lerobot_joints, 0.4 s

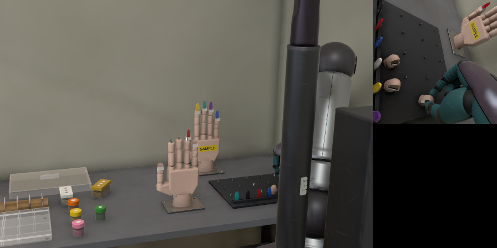R joints 45 33 5 92 45 54 -119, 510 -250 43, 13 -11 -98, 68 73 1, 1, tips 16 35 124, 16 59 125, 7 44 70, -10 40 62, -21 40 56. Torso joints 538. Camera -708 657 616, 88 -40 -27, -42 -91 1
{"j1.pos": 45.3, "j2.pos": 32.8, "j3.pos": 4.6, "j4.pos": 91.9, "j5.pos": 44.5, "j6.pos": 54.0, "j7.pos": -118.6, "grip.pos": 1, "thumb_x.pos": 15.5, "thumb_y.pos": 35.4, "thumb_z.pos": 123.6, "index_x.pos": 16.1, "index_y.pos": 59.0, "index_z.pos": 124.9, "middle_x.pos": 6.8, "middle_y.pos": 43.6, "middle_z.pos": 69.6, "ring_x.pos": -9.5, "ring_y.pos": 40.0, "ring_z.pos": 62.0, "little_x.pos": -21.4, "little_y.pos": 39.6, "little_z.pos": 56.0, "t1.pos": 538.3}

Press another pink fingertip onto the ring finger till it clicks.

{"j1.pos": 43.6, "j2.pos": 25.2, "j3.pos": 3.8, "j4.pos": 89.7, "j5.pos": 41.4, "j6.pos": 60.3, "j7.pos": -109.9, "grip.pos": 0, "thumb_x.pos": 16.2, "thumb_y.pos": 47.1, "thumb_z.pos": 120.1, "index_x.pos": 17.3, "index_y.pos": 49.1, "index_z.pos": 122.0, "middle_x.pos": 6.8, "middle_y.pos": 43.7, "middle_z.pos": 65.3, "ring_x.pos": -10.0, "ring_y.pos": 41.4, "ring_z.pos": 58.9, "little_x.pos": -21.5, "little_y.pos": 41.2, "little_z.pos": 52.9, "t1.pos": 538.3}
